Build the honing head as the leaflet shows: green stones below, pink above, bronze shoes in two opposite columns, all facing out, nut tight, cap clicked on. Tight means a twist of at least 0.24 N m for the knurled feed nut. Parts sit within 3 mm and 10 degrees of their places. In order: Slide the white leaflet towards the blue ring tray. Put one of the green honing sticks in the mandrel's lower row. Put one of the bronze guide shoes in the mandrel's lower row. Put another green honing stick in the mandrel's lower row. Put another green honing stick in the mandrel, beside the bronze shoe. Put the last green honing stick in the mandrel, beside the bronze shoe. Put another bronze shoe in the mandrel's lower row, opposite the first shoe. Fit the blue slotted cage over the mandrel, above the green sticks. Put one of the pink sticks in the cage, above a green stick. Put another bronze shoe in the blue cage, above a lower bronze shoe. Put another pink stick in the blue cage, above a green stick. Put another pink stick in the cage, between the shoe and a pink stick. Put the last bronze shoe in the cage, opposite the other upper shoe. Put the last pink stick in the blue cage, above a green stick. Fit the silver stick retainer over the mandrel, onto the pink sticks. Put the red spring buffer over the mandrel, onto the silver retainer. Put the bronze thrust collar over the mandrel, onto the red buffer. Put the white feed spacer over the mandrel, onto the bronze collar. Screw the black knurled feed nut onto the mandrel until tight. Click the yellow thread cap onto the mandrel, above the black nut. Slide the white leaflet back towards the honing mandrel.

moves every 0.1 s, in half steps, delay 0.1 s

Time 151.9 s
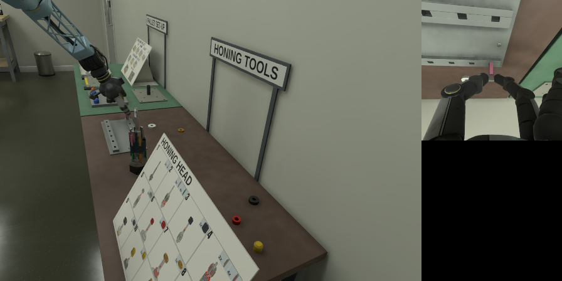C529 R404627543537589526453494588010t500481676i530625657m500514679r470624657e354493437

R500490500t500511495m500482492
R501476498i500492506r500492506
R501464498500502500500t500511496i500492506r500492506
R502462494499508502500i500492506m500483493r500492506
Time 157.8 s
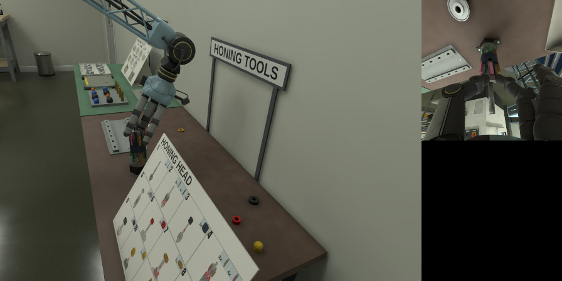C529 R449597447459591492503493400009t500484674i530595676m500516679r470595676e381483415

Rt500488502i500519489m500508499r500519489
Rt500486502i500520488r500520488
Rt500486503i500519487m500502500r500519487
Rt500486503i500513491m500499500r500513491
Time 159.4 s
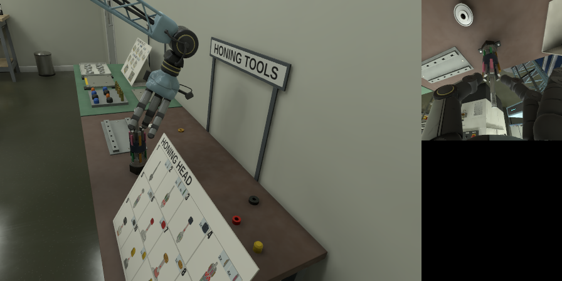C529 R453593449462592492504493400041t500467676i530623659m500531678r470624657e381483415

R534562538503492477500t500489500m500510500
R535574542504492476500
R534578544506490474500
R534576544507490473500
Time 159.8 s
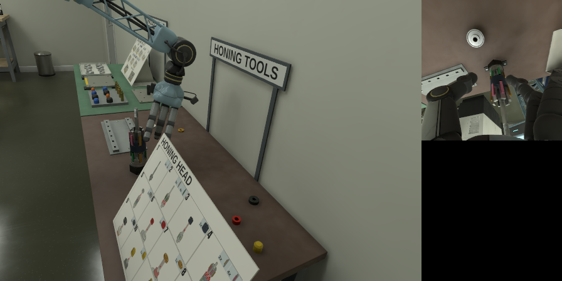C529 R461607458477597492509494401063t500456676i530623659m500542678r470624657e382488421

R531572541507492473500
R528568537505492476500
R524566531506492481500
R518556525507494483500
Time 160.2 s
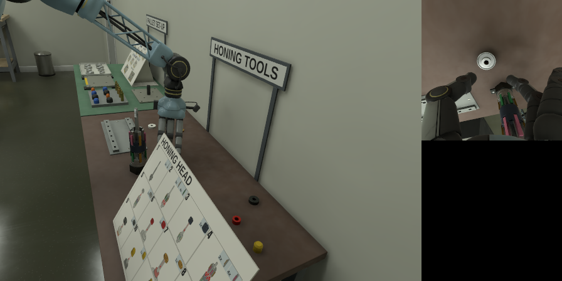C529 R469622466494600495515496401065t500455676i530623659m500543678r470624657e382494428

R509540515505498489500
R502524505
R500512500
R500504500501500498500
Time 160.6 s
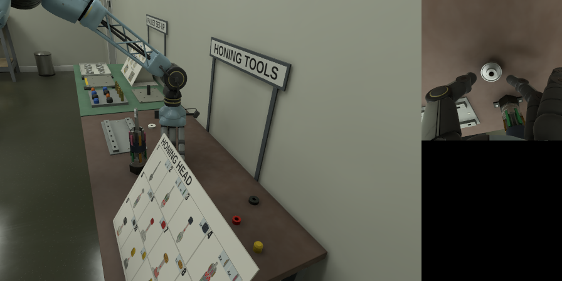C529 R471630469500600497516497401065t500455676i530623659m500543678r470624657e382498431

R500500500
hold
hold
hold
R500514500
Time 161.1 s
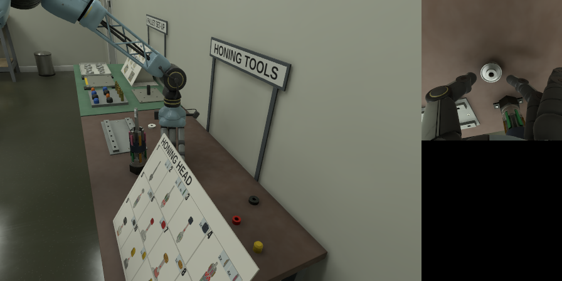C529 R471630469501600497516497401065t500455676i530623659m500543678r470624657e382498431

R500528500t500502500i500502498m500498500
R498532499t500505500m500495500
R498526499
R500520500t500505500m500495500
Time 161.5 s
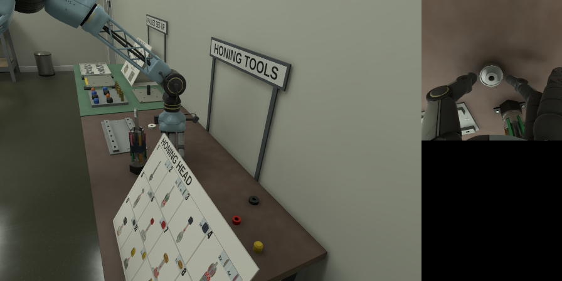C529 R470636468501600497516497401060t500457676i530622659m500540678r470624657e383500432

R500516500t500505500m500495500
Rt500506500m500495500
Rt500506500m500495500
Rt500503499i500502498m500496499
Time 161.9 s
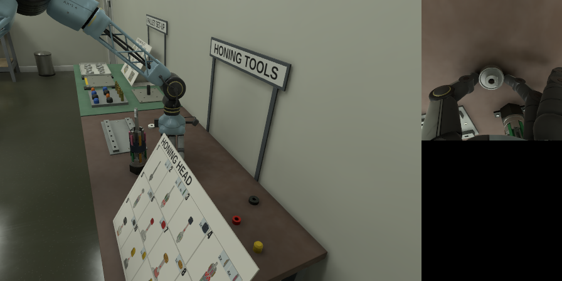C529 R471638469501600497516497401051t500462676i530622659m500536678r470624657e384502433

Rt500508498i500499500m500488497r500496504
R500498500t500513496i500496504m500479494r500493506
R500490500t500515496i500493506m500477494r500493506
R498476499t500515496i500493505m500477493r500492506
R497458497i500493505r500492506
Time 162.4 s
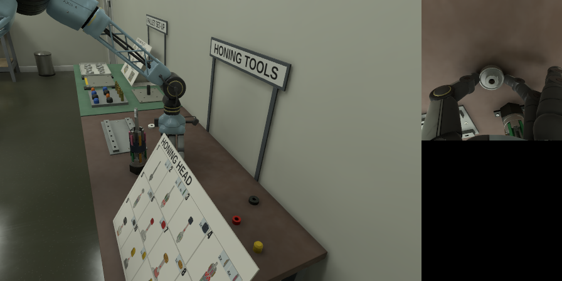C529 R471637468501600497516497401048t500463676i530616664m500535678r470618663e384501433

R493444495i500493505r500492506
R489432491500498500500i500493505m500477494r500492505
R484420487r500492505
R480408485499498502500i500498501
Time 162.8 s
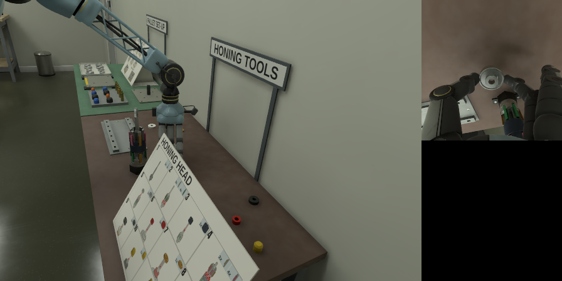C529 R469627467501600497516497401048t500463676i530609670m500535678r470610669e380495429

R476398484499498502500i500501499r500493504
R474388479
R469382476499498502500i500498501
R466380473i500496502r500497501
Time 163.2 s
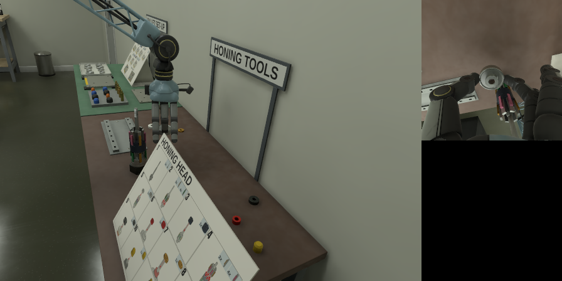C529 R464605464501600498518498402048t500463676i530607671m500534678r470601674e371482420

R461384469
R449396460i500496502r500497501
R441416450i500496502r500496501
R441444448498500499500
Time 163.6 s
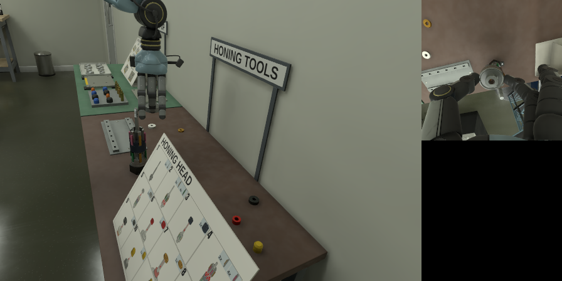C529 R453579455500600498519498402048t500463676i530602673m500534678r470598675e361469406

R446470452498502499500i500496502r500498501
R462494467
R480508481
R493510495i500498501
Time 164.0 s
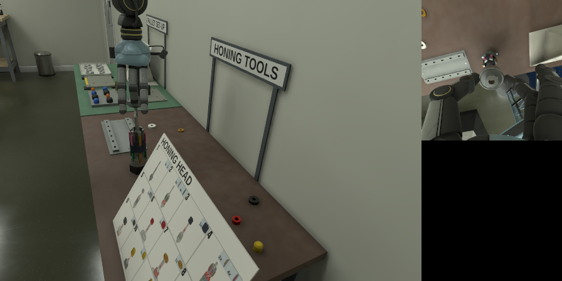C529 R443574446501600498518498402048t500463676i530598675m500534678r470595676e352461393

hold
R500498500
hold
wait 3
R499504502
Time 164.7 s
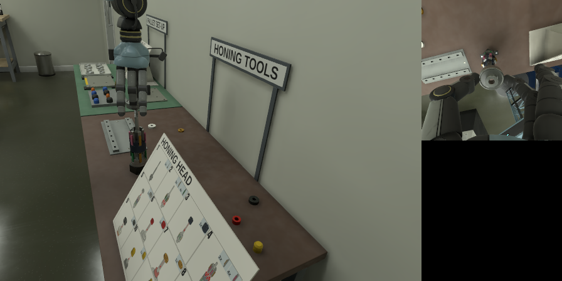C529 R443575446501600497518497402048t500463676i530597676m500534678r470595676e352461393

R500510506
R501514507
R501514507
R499510502
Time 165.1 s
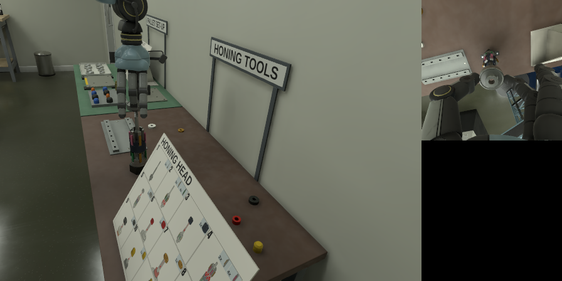C529 R443578447500600497518497402048t500463676i530597676m500534678r470595676e352462394

R497506501
R498506499
R498508499
R498508499
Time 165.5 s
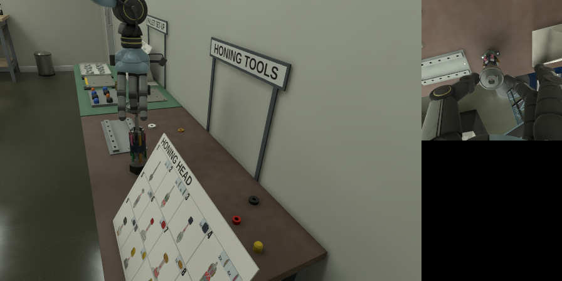C529 R443580447501600497518497402048t500463676i530597676m500534678r470595676e352462395

R498508499
R500508500
hold
hold
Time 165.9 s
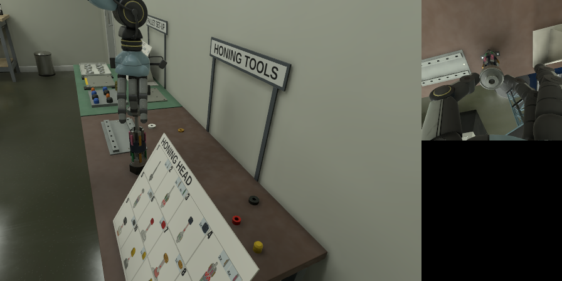C529 R443581447501600497518497402048t500463676i530597676m500535678r470595676e353462396

hold
hold
R497508501
R497522501
R500538500
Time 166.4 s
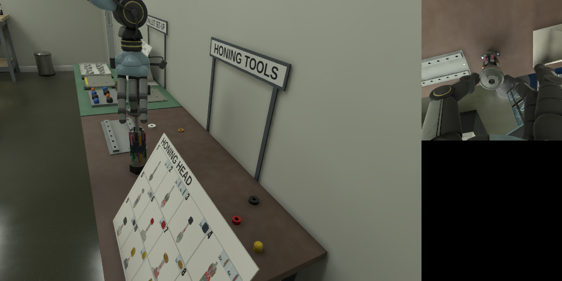C529 R443582447501600497518497402048t500463676i530597676m500535678r470595676e353463396

R500548500
R500550500
R497546501
R497536501
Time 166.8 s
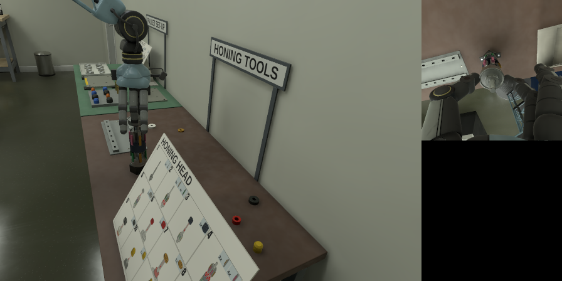C529 R443592447501600497518497402048t500463676i530597676m500535678r470595676e355465401

R500524500
R498516499
R497518501
hold
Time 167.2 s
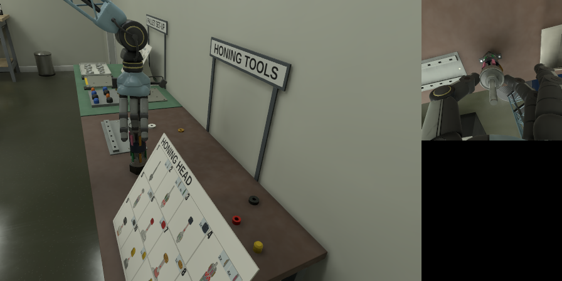C529 R443597447501600497518497402048t500463675i530597676m500535678r470595676e356467403

hold
R498500499
hold
hold
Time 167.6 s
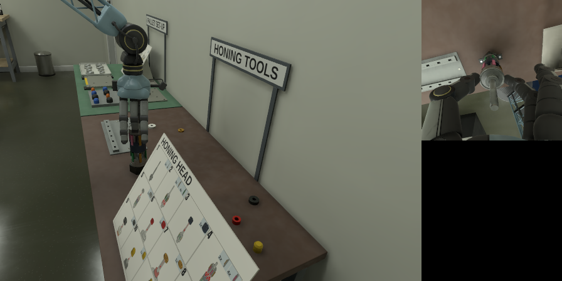C529 R443599447501600497518497402048t500464675i530597676m500535678r470595676e357467404

Rt500513497i500499500m500478494
Rt500504502i500504498m500487498r500505498
Rt500481507i500514492m500510505r500515492
Rt500458505i500517490m500536505r500521487
R499502502t500448499i500516490m500545502r500521486
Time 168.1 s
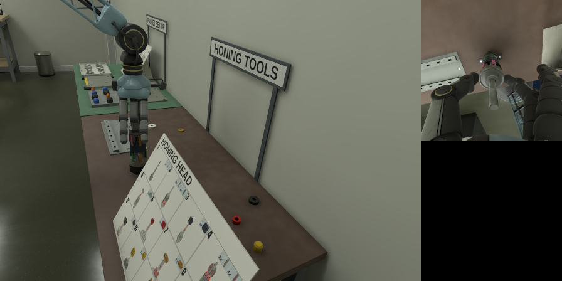C529 R443599447501600497518497402060t500456680i530605672m500539681r470604672e357467404

R500502500t500459494i500516489m500544495r500516489
Rt500479495i500512490m500526494r500510492
Rt500490497r500505495
Rt500495498i500504496
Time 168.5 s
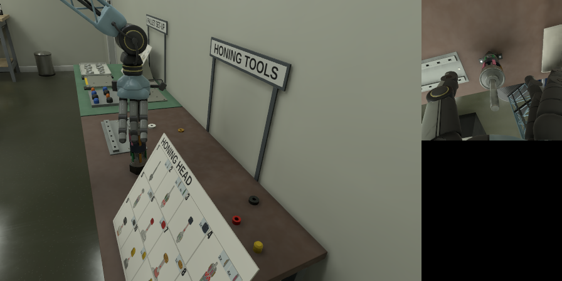C529 R443599447501600497518497402152t500411678i530621660m500588679r470622659e357467404

R502498501t500499498i500504496m500500499
R508494501500496500500t500504499m500495500
R519494501500494500500t500507499m500492500r500501500
R538502502500488500500t500509500m500490500
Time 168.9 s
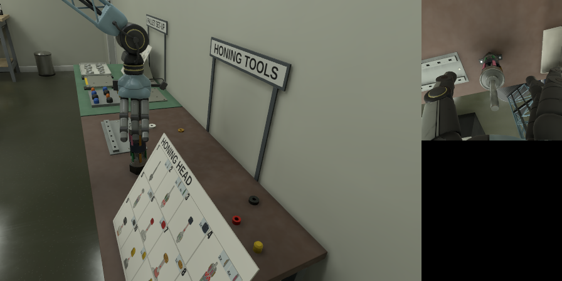C529 R443599448501600497519497402152t500410676i530620661m500588678r470624657e357467404

R555510503500482500500t500510499m500490499
R561516503500480500500t500509500m500490500
R561520499500480500500t500508500m500490500
R559522498500480500500t500506500m500489500
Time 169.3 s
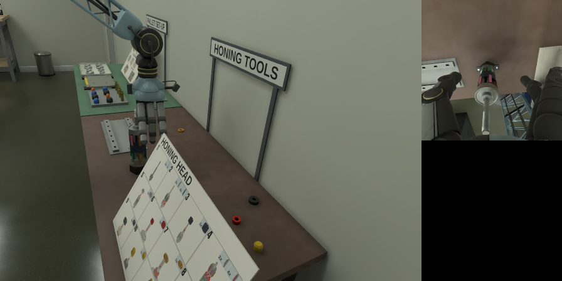C529 R455601448501600497532497405128t500423676i530620661m500574678r470625657e364471408

R561524494500480500500t500506500m500489500
R559524492500480500500t500507500m500489500
R558524489501480498500t500508500m500489500
R557524487501480498500t500508500m500489500
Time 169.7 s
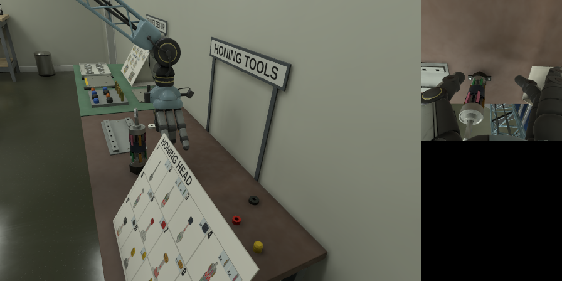C529 R469606447501600496546496412108t500430677i530620661m500561678r470625657e375477411

R558526480501480498500t500508500m500488500
R557526476501480498500t500509500m500488496
R555524471500480500500t500509499m500488490
R552522467500480500500t500509499m500489486
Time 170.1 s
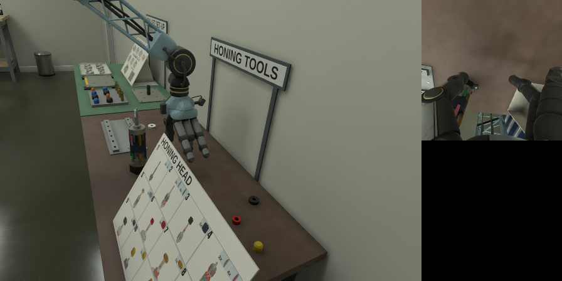C529 R481612443502600497560496420084t500439677i530620661m500545676r470625657e385482412

R551522465501480498500t500509500m500490486
R548522461501480498500t500509499m500491491
R545522458500482500500t500510495m500496496
R546522456500482500500t500511490m500497499
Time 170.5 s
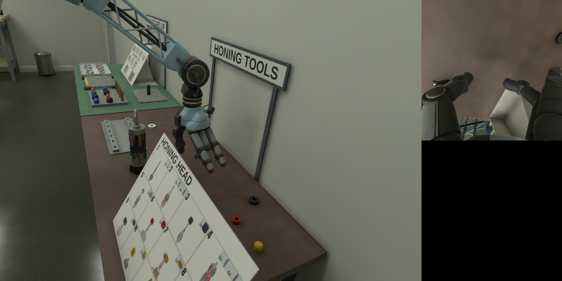C529 R492617435502600497572496430061t500449676i530620661m500532661r470625657e395487409

R545520454501482498500t500511485m500496499
R543518453501482498500t500511486
R543518453500482500500t500510491
R543520453500484500500t500505500
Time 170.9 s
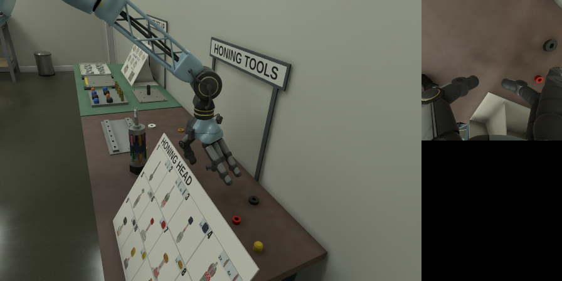C529 R502621425503600497581496441042t500464660i530620661m500529660r470625657e404490404

R542520450501484498500t500499505i500503498m500494498r500498502
R542518450501484498500t500496501i500505496m500500501r500499500
R541518452500484500500t500500498m500501501
R539520451500484500500t500502496r500501499
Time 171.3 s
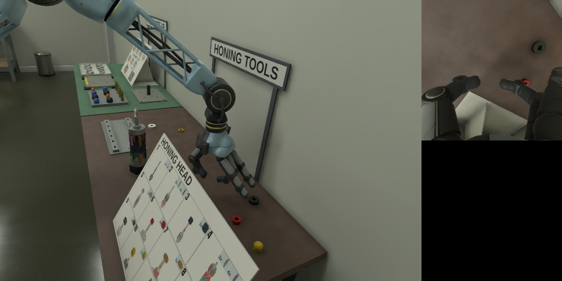C529 R511625414503600498587496452038t500465661i530623659m500526659r470622659e412494399

R540518449501484498500t500503498e530520480
R539520451501484498500t500503499e526526495
R539520453500484500500t500503500r500505496e523530507
R538520455498484499500e523534514
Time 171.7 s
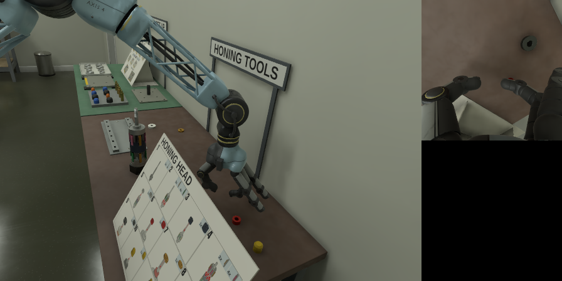C529 R519629405504600499592496462038t500467658i530623658m500528660r470622660e419499395

R535522456499486497500r500502498e521534513
R532522459501488498500e522534509
R529522460500488500500e521534506
R523522470500490500500e517530505
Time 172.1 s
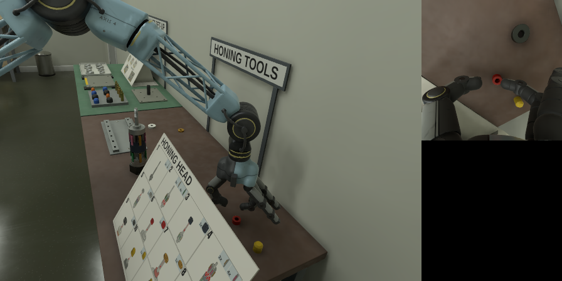C529 R528634394504600499596496473036t500469658i530623658m500528660r470625657e424506397

R514520482e513522505
R507510492499498497500
hold
hold
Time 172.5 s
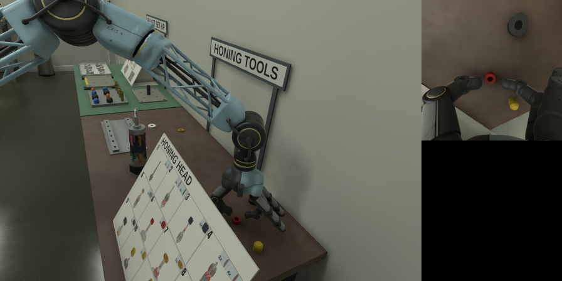C529 R531638391504600499597495477036t500469658i530623658m500528660r470625657e428511398

hold
hold
R496510498
R495520496502500501500
R495524496
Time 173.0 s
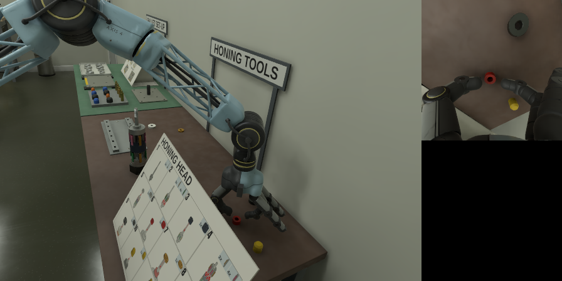C529 R531638391505600499597495477036t500469658i530623658m500528660r470625657e428511398

R497520497t500502500m500498500
R497514501t500505500m500495500
R500510500m500495500
Rt500504500m500495500
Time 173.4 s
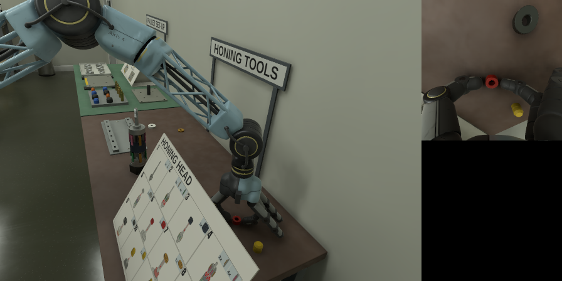C529 R530643390504600499597496477033t500470658i530623658m500526660r470625657e429513398

Rt500503500m500495500
R500502500t500503500m500495500
Rt500503500m500495500
Rt500500499i500501499m500498498r500499501
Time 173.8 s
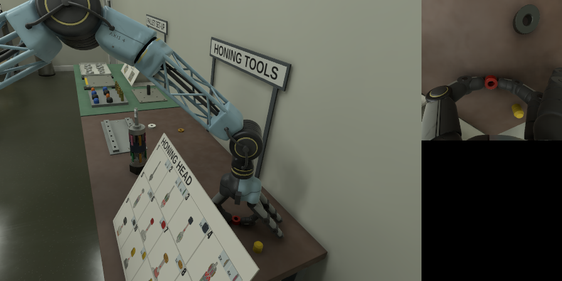C529 R530643390504600500597496477023t500474658i530623658m500521660r470625657e429513398

Rt500501498i500498501m500495497r500495504
R500500500t500503498i500494505m500493496r500493506
R497490501i500491507r500493506
R497476503t500505499i500493505m500492497r500492506
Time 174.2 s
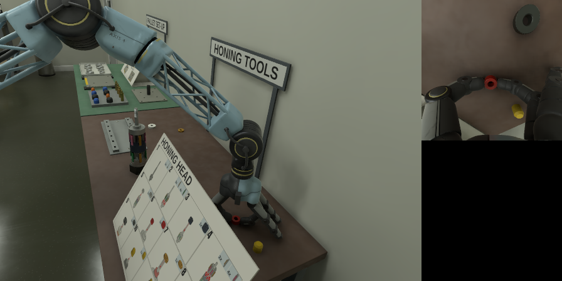C529 R530644390504600500597496477022t500474657i530618663m500520659r470621660e429513398

R492462510498500499500i500495504r500492506
R484454519497500501500i500498501r500492506
R475448531497500501500r500492505
R467442538496498500500r500492505
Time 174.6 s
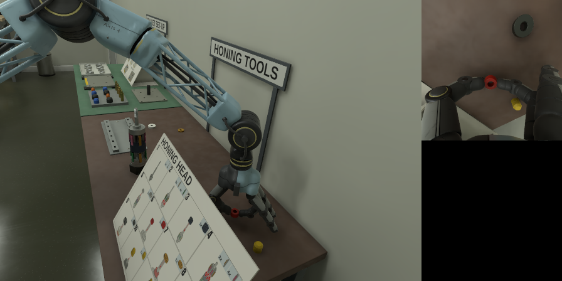C529 R529638392505600499597495477021t500475658i530608670m500519660r470613666e425509399

R459438548495498502500i500496502r500493504
R452434554495498502500i500494503r500493504
R446428558495498502500i500494504r500494503
R439424559495498502500i500494503r500495503
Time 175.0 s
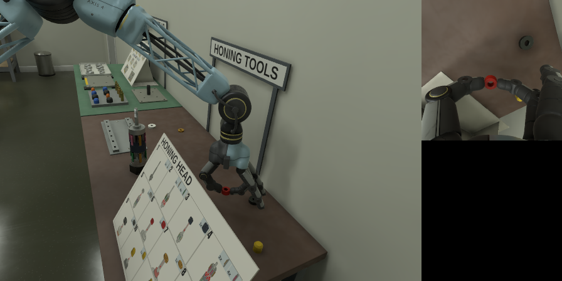C529 R519623402504600496598495478021t500475658i530605672m500519660r470603673e414500404

R432422561495496502500e426456528
R428420559495496502500i500498501r500497501
R420416558i500497501r500499500
R415416554
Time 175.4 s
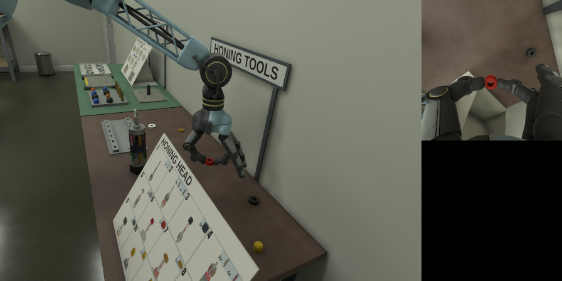C529 R505606415504600493598495481021t500475658i530599675m500519660r470598675e398489409

R409420549499498502500r500498501
R403426547501498503500t500505498i500497501r500497501
R398436545502500501500
R398446543504502502500
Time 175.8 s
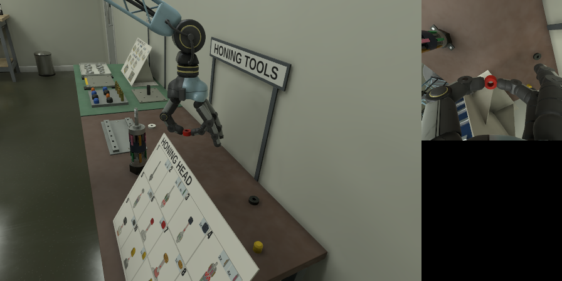C529 R485589426504600493598495482021t500475658i530596676m500519660r470596676e379476406

R398458543504504502500
R402466540504504502500
R406476539504506502500
R413484538504506502500
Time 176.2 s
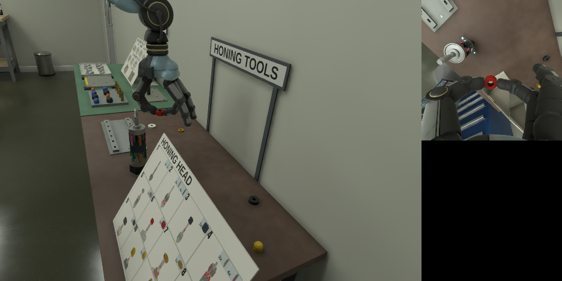C529 R463579435505600496598495479021t500475658i530594676m500519660r470594676e361465398

R424494534504506502500
R434500529502504501500e464486483
R453508520502502501500e474494494
R473514513502502501500
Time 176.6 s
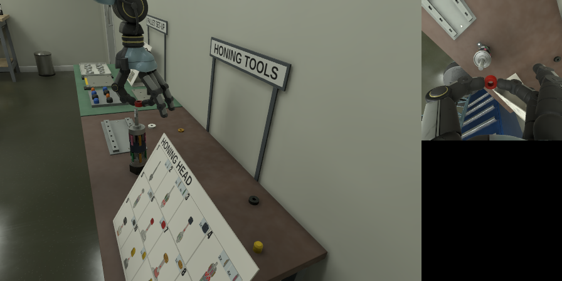C529 R446578442505600498597495475021t500475658i530594676m500519660r470594676e351461392

R488510504
hold
hold
hold
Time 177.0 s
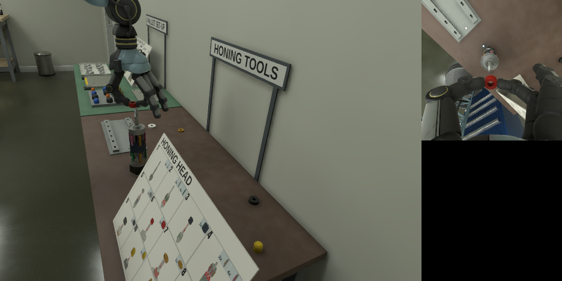C529 R442579444505600499596495474021t500475658i530594676m500519660r470594676e349460392

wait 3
R503502508
R505506515
R506508517
R505506515
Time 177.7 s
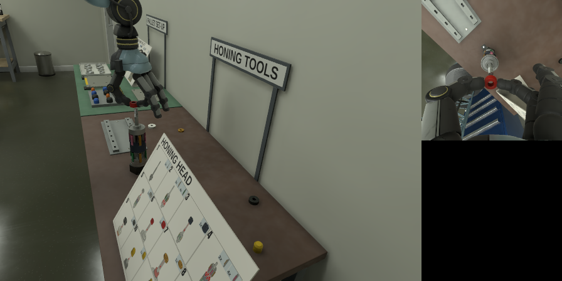C529 R443580445504600499597495474021t500475658i530594676m500519660r470594676e350461394

R503506510
R501508503
R501508498
R500508496
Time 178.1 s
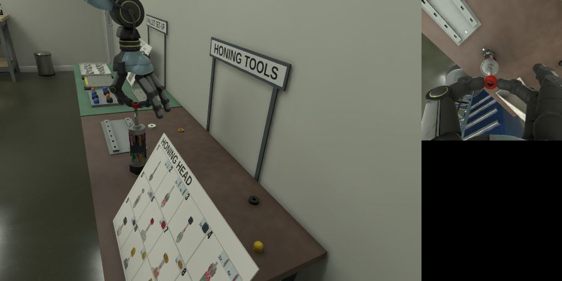C529 R444582448504600499597495474021t500475658i530594676m500519660r470594676e350462396

R499510497
R500510500
hold
R500502500
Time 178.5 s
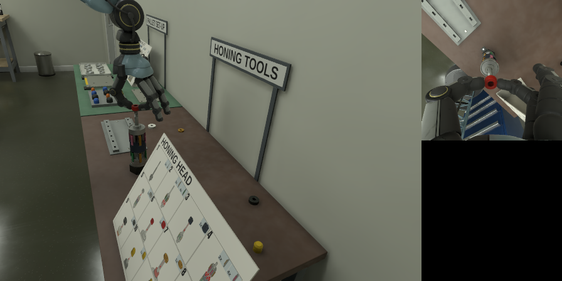C529 R444584447504600499597495474021t500475658i530594676m500519660r470594676e351463397

hold
hold
hold
R500514500
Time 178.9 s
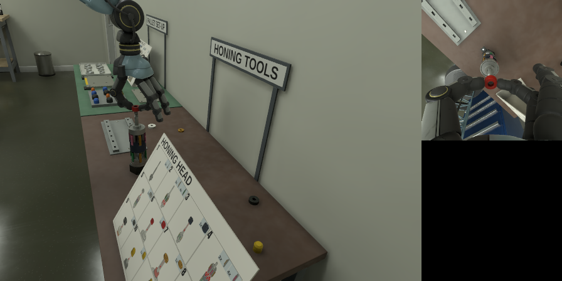C529 R444584447504600499597495474021t500475658i530594676m500519660r470594676e351463397

R500530500
R499544502
R500548500
R500542500
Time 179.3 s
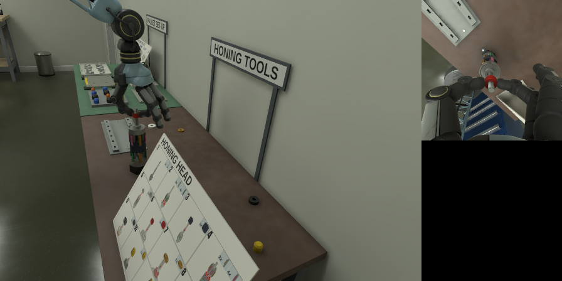C529 R444591447504600499597495474020t500475657i530594676m500519660r470594676e352464400

R500532500t500503499m500495498
R498518499t500501500m500498500
R500508500t500499500m500501500
hold
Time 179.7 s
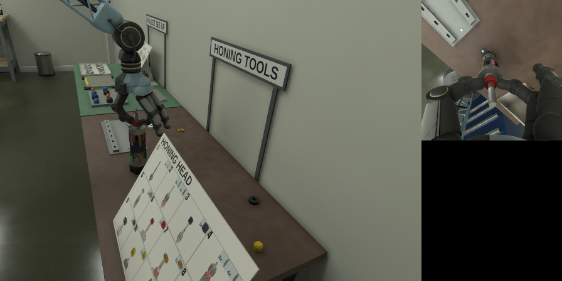C529 R444597447504600499596495474020t500475658i530594676m500519660r470594676e354466403

R500502500t500499499m500501499
Rt500499500
Rt500496500m500503500
Rt500493501i500510495m500507500r500510495
